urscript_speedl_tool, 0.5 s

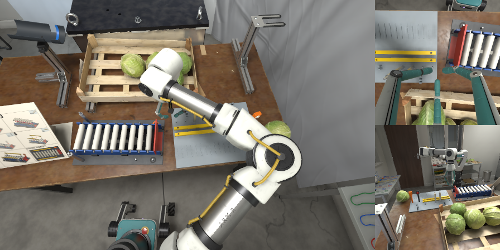R -51 693 369, -1 100 0, -92 -1 38, 28, tips 0 -21 199, 17 10 199, -18 10 199. Base. Camera 868, 3 91 41, 100 -3 0

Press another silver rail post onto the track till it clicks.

speedl(in_tool([-0.131, -0.135, 0.027, 0.01, 0.01, 0.01]), a=5)
rq_move(214)
set_thumb([0.000, 0.000, 0.000])
set_index([0.000, 0.000, 0.000])
set_middle([0.000, 0.000, 0.000])
set_base([0.000, 0.000, 0.000])
